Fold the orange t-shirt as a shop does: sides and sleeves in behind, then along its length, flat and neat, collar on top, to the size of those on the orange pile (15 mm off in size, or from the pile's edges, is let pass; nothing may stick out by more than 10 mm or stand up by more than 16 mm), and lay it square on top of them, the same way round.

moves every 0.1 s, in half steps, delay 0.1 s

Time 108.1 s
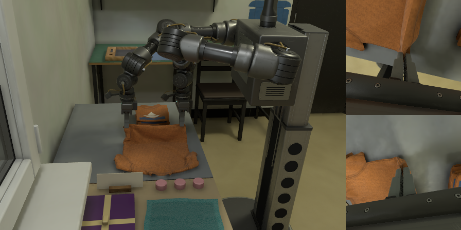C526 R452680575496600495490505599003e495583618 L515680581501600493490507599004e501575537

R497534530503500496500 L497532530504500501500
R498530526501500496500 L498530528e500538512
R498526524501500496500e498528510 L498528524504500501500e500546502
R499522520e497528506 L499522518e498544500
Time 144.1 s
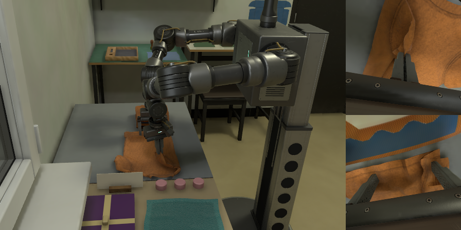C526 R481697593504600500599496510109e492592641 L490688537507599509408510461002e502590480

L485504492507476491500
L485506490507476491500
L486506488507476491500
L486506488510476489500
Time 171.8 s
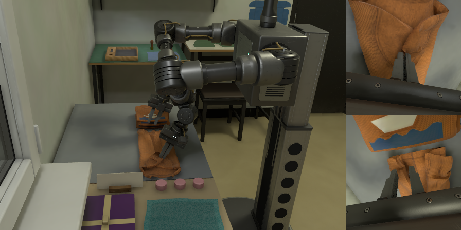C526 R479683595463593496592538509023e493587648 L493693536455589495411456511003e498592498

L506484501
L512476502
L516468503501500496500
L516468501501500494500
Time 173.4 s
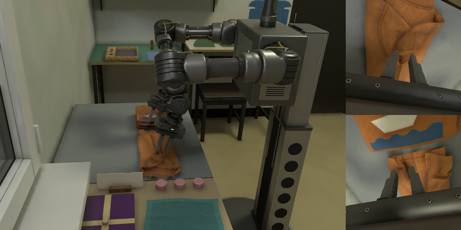C526 R479683595463593496592538509023e493587648 L491685535470595496406470481024e499583489

L484498497510468485500
L484500497508468485500
L486502496508470485500
L485502496508470485500
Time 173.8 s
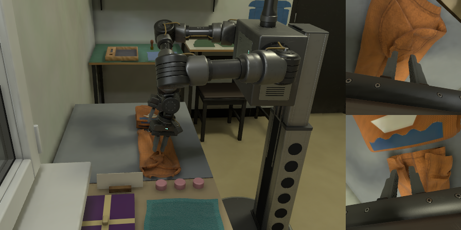C526 R479683595463593496592538509023e493587648 L488685535480598497410481461024e500583486

L486506496507470483500
L488510498505470483500
L488514498504472485500
L490514498502474486500
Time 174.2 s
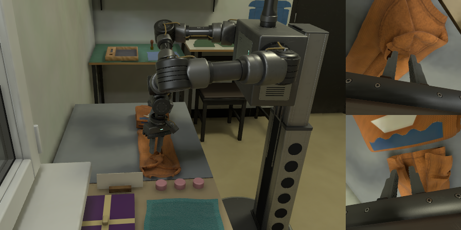C526 R479683595463593496592538509023e493587648 L485687534494600499420494440024e501586483

L492510497502478490500
L496508499501486492500
Le499496504
hold
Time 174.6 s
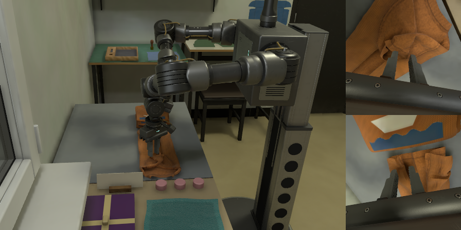C526 R479683595463593496592538509023e493587648 L484689534500600500428500431024e501588484

hold
hold
L500504498500498500500
L498508498
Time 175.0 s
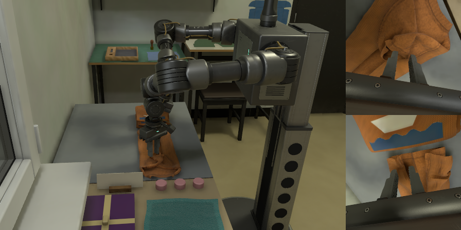C526 R479683595463593496592538509023e493587648 L484689534500600500428500431024e500587484

L498514498
L500518498
L500520498
L498520500
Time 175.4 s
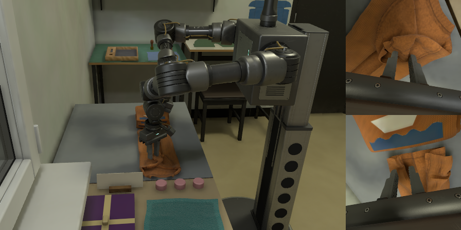C526 R479683595463593496592538509023e493587648 L484692533500600500428500431024e501590485

L498518500
L500512500500500500490
L502504502500500500490
L505502505500500500490
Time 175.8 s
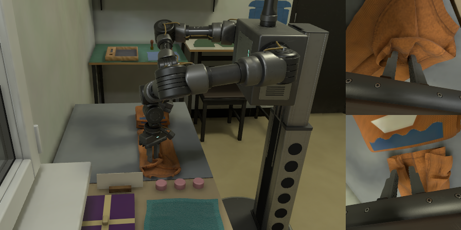C526 R479683595463593496592538509023e493587648 L484695533500600500428500431018e501592485

L506500503500500500493
L502500500500500500493
L500500500500500500495
L500500500
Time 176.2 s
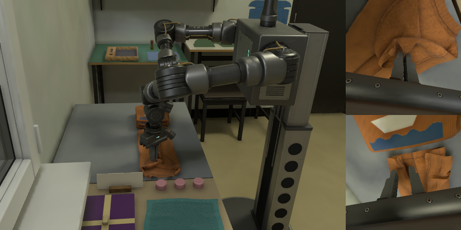C526 R479683595463593496592538509023e493587648 L484695534500600500428500431003e501592485

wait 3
L502494502500506500500
L502488502500512500500
L504482503500520500500
L506482503502526500500
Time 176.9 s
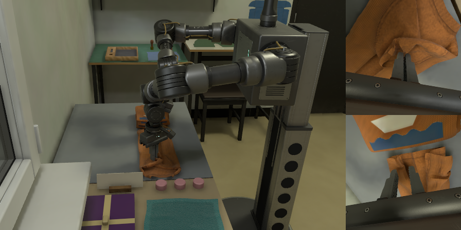C526 R479683595463593496592538509023e493587648 L485694534500600500424500435003e500591485

L508484503502530500500
L508486503504534503500
L508488503503536505500
L508490503505536505500
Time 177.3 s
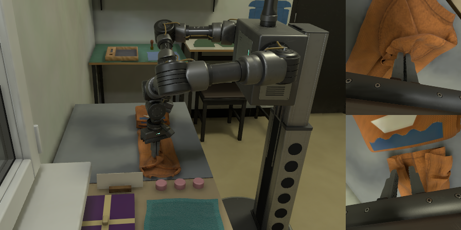C526 R479683595463593496592538509023e493587648 L486690535499600502411500454003e501588483

L510494504505534505500e504488485
L508496503507534505500e504488485
L508496503507534507500
L508496503507534507500
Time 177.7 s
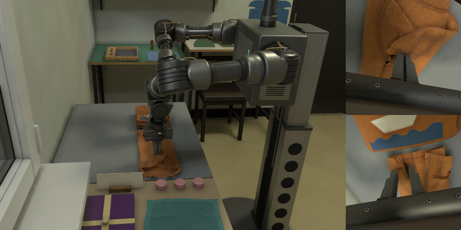C526 R479683595463593496592538509023e493587648 L488689535496600506403498474003e501586481

L510498502505534507500
L510498502505536507500
L510500502505536507500
L508500501505534507500
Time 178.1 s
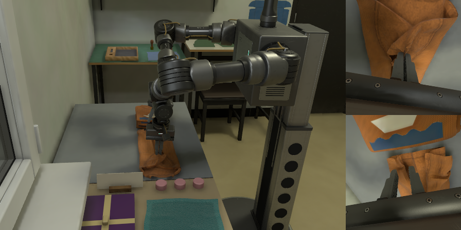C526 R479683595463593496592538509023e493587648 L489688536493599511400493499003e503585477

L510500500505534507500
L510500500507534509500
L510502500507534509500e509498479
L511502498505534509500
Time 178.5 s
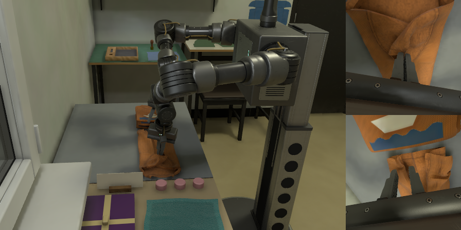C526 R479683595463593496592538509023e493587648 L491689536491598517404487524003e504586473

L509500497505534509500
L510500500504534511500
L509502497504534511500
L509502497504534511500
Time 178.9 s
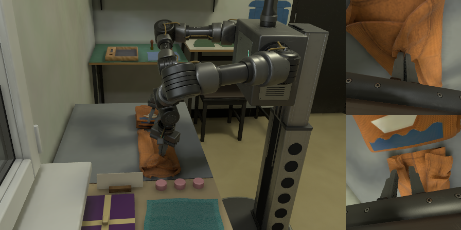C526 R479683595463593496592538509023e493587648 L493689535489597523415479548003e507586468

L509502495504534511500
L509504495502534511500
L509506497502534512500
L509506495504534513500e521528471
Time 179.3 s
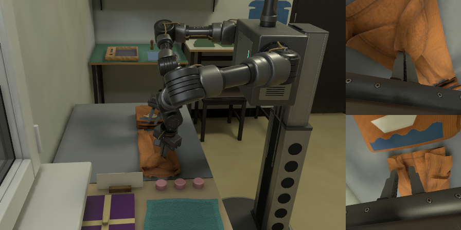C526 R479683595463593496592538509023e493587648 L495690534488595528431471567003e509588463

L509508495504534513500
L509508491502532512500
L509508493502530512500
L507508497502526511500
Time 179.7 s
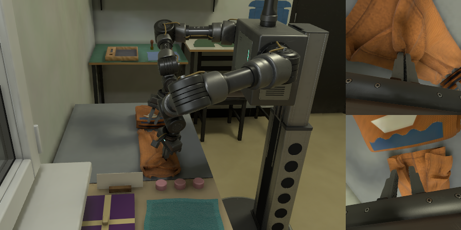C526 R479683594463593496592538509023e493587648 L497691533487593533449465579003e512592459

L505506497501520508500
L503504496501516506500
hold
hold
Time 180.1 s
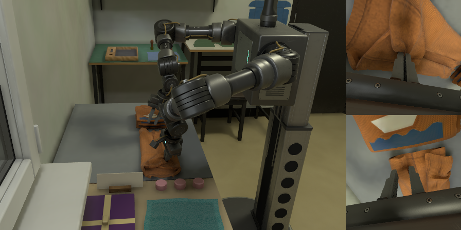C526 R479683595463593496592538509023e493587648 L498692533486592536465461585003e514593456

hold
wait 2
L498500498500502502500
L494502497
L490502496500504502500
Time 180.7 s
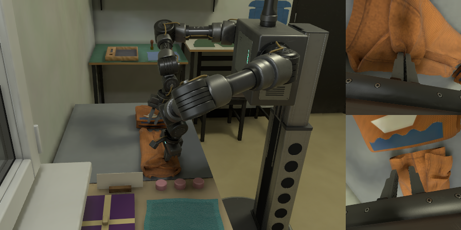C526 R479683595463593496592538509023e493587648 L497693532486592536467461586003e515593455

L488502496500504502500
L487502494498504502500
L485502494498504502500
L483502493500504502500
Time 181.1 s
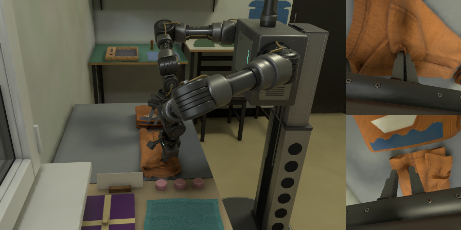C526 R479683595463593496592538509023e493587648 L495693531486592536469461587003e515593455

L485502496500504502500
L488502496500504502500
L492500499
hold
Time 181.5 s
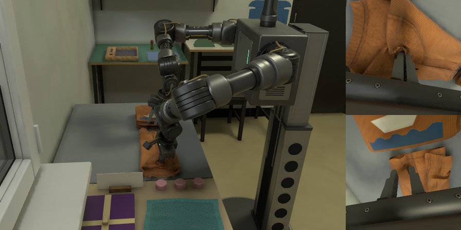C526 R479683595463593496592538509023e493587648 L492694530486592536472461588003e514593455

hold
hold
R501500496502496498504
R503500492505490497512
R506498487507482495500
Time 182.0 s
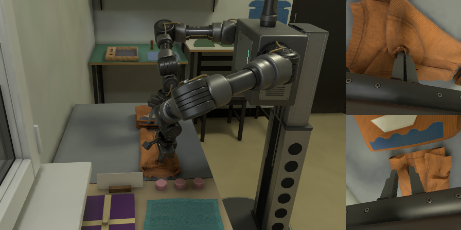C526 R479683594463593496592537511027e493587648 L492693530486592536472461588003e514593455

R507498483509476493510
R507500481511472492500
R507500479511470492509
R510500477511466492500
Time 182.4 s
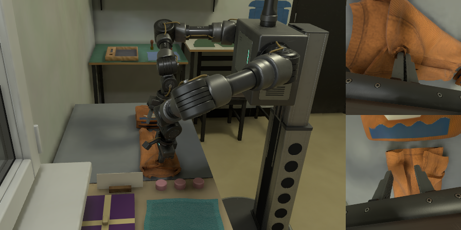C526 R481683590470595497590530533053e492586643 L492694530486592536472461588003e514593456

R509498479511466492509
R509500479511466492500
R507500479509468493507
R507500479509468493500e500490474
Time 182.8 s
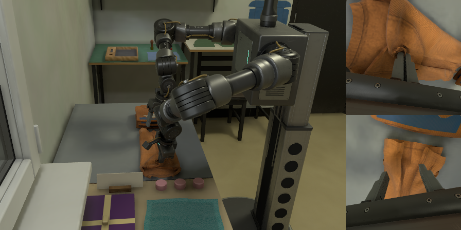C526 R483683585476597498580521556069e492584638 L492694530486592536472461588003e514593456

R507500479507466491507e500490476
R507500479507466491500e501492480
R507500481507466491506e501490478
R507500481507466493500e501492478
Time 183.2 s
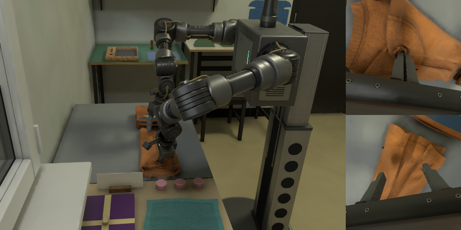C526 R484683581482598498565513575082e492582633 L492694530486592536472461588003e514593455

R507502481505466493506e502498476
R507502479505466493500
R505502481505466493505
R505502481505466493500
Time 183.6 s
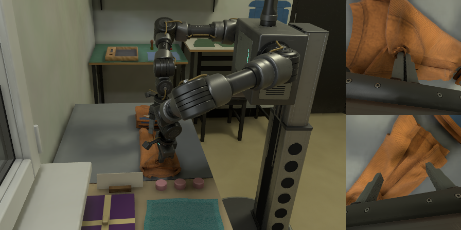C526 R486683577488599499545506589093e493582629 L492694530486592536472461588003e514593456

R505502481505466493505
R507504481503466492500
R507506481503466492505
R505506481503466494500 L500500500
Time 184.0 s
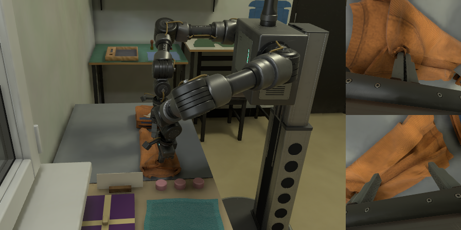C526 R487684573493600500524502597103e493581625 L492694530486592536472461588003e514593456

R505508481501466494504
R505508481501464492500
R505512483501466492500
R505524483501472494500
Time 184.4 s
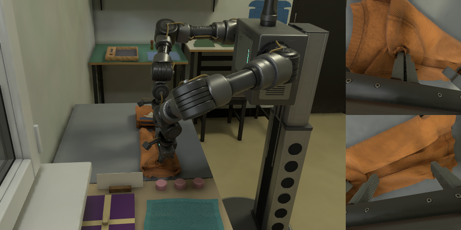C526 R488686569498600500499500600107e494582620 L492694530486592536472461588003e514593456

R506536487501480496500
R503540492
R502538498
R500532500
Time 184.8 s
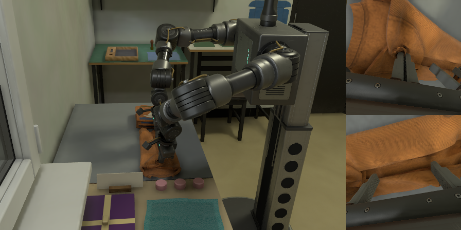C526 R489693567501600500487500599107e495586616 L492694530486592536472461588003e514593456

R500524500
R500512500
hold
hold
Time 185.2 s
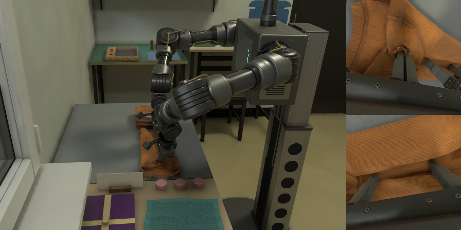C526 R489697567500600500487500599107e496591615 L492694530486592536472461588003e514593456

R500500500500500500503
hold
R498500500500498500500
R496500499
R490500498500498502500
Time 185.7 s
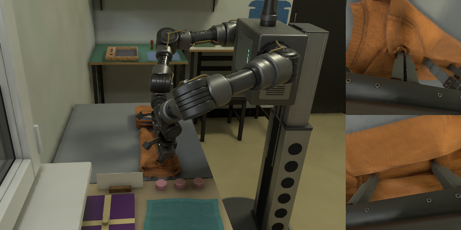C526 R488697567500600500486500599110e496591615 L492694530486592536472461588003e514593456

R488500498500496502500
R486500498e500506500
R484498497500496500500e500510502
R484500499
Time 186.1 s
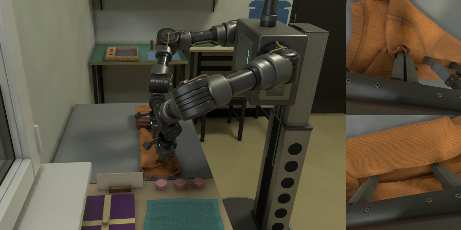C526 R485697566500600500484500599110e496592615 L492694530486592536472461588003e514593455

R486500500500498500500
R492500499
R494498499
hold
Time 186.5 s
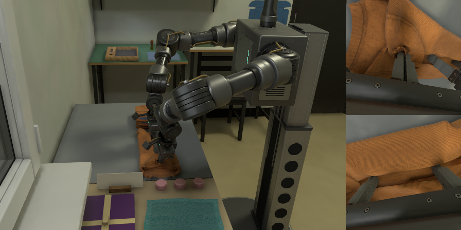C526 R483697566500600500483500599110e496592614 L492694530486592536472461588003e514593455

hold
hold
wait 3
R500494500500500500497
R502486500500502500491
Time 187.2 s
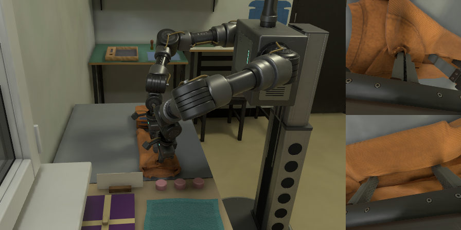C526 R483697566500600500483500599110e496592614 L492694530486592536472461588003e514593455

R504478503500504500500
R508474501500508500490
R510474502500520500493
R510480500500530500490
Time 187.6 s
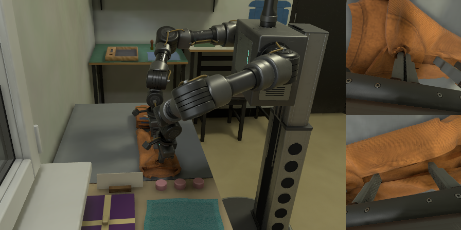C526 R484692566500600500490500600094e495589616 L492694530486592536472461588003e514593455

R508488499500536500500
R507492497500536500493
R507494497500536500500
R507494497500536498494
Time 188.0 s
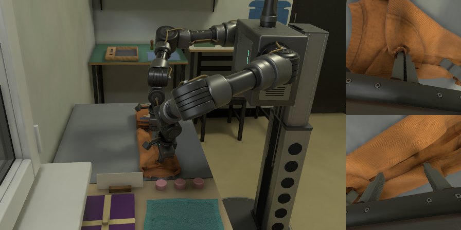C526 R486690566499600500516500599080e495589618 L492694530486592536472461588003e514593455

R507496497500536500500
R507496497500536500493
R506498499500534500500
R504498499500536500494
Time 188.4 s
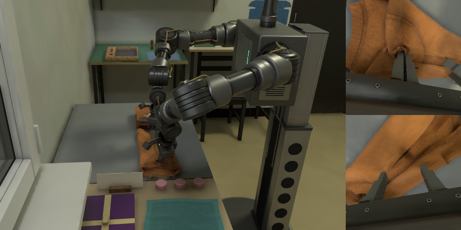C526 R487689565500600500541500591067e495591618 L492694530486592536472461588003e514593455

R505498497500536500500
R503498496500536500494
R502498498500536500500
R504500499500536500495
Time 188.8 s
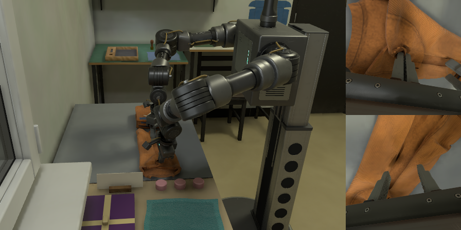C526 R487688565500600500561500579055e495593619 L492694530486592536472461588003e514593455

R504500499500536500500
R504500499500534500494e500504498
R503502496500534498500
R503502496500536498495
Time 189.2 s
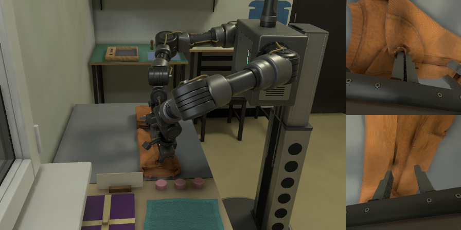C526 R488689564500600500581500558044e495595619 L492694530486592536472461588003e514593455

R504502499500536498500
R504502499500536500494
R502504498500536500500e500502498
R502504498500536498495e501490496
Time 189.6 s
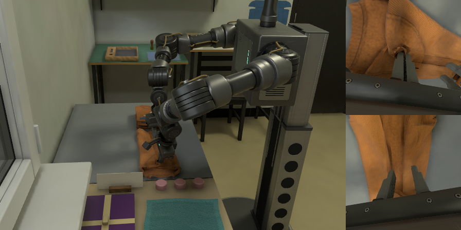C526 R489689564501600500594499535033e495597619 L492694530486592536472461588003e514593455

R502504498500536498500
R502506498500534498500
R502516498501524496500
R502524500501512496500
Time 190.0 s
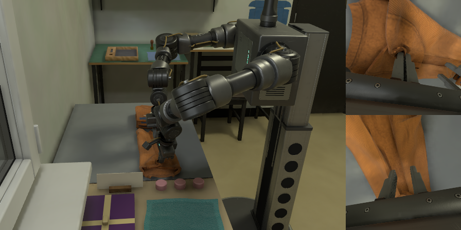C526 R489691563503600500599497512028e496598618 L492694530486592536472461588003e514593455

R502524500
R502518500
R500508500500500500500
hold
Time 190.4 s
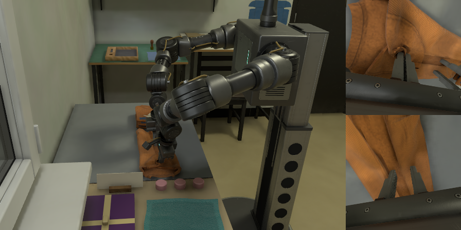C526 R490695564504600500599496510028e496601618 L492694530486592536472461588003e514593455

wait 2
R500502500
R500504500
hold
R502504498
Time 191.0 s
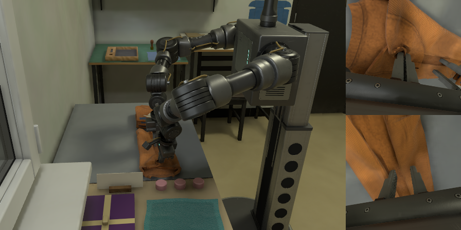C526 R489695564504600500599496510028e496601617 L492694530486592536472461588003e514593455

R502504498
R500504500502500500500
R500502500
hold
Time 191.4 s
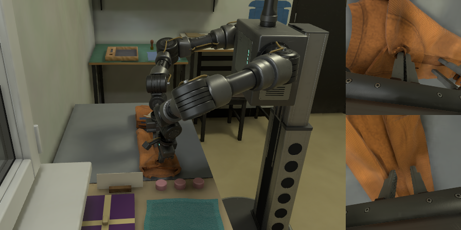C526 R490696563504600501599496510028e497602616 L492694530486592536472461588003e514593455

hold
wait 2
R500502500
R500504500
R500504500
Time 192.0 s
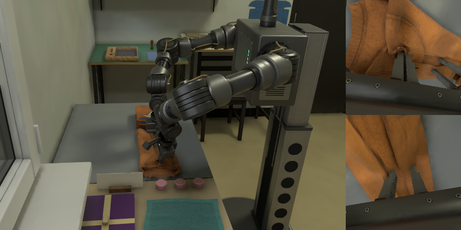C526 R490697563504600501599496510028e497602616 L492694530486592536472461588003e514593455

hold
R500502500
R500504500
R500504500
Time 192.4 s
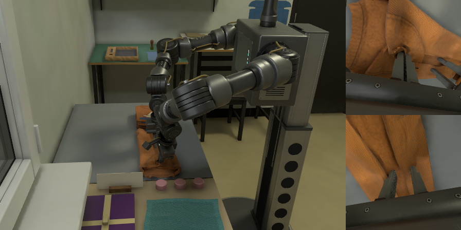C526 R490697563504600501599496510028e497602616 L492694530486592536472461588003e514593455

R500504500
hold
R500502500500500500506
R498502500
R498502500500500500514
R496502501
